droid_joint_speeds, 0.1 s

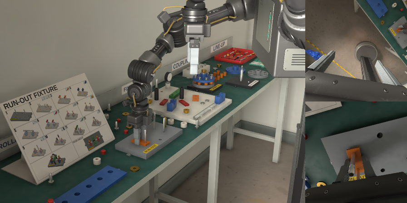R joints 75 -6 -121 50 -58 7 5, 568 -46 15, 0 0 -100, -55 -84 0, 31. L joints 145 47 -124 128 -76 33 164, 400 330 442, 0 0 -100, 0 -100 0, 110. Torso joints 886. Base. Camera 486 1482 781, 2 -93 -37, -100 -2 0

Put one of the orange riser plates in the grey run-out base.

[-0.02, -0.03, -0.01, -0.05, 0.01, 0.01, -0.01, 0.60, 0.00, 0.00, 0.00, 0.00, 0.00, 0.00, 0.00, 0.00, -0.001, 0.000, 0.000, 0.00]
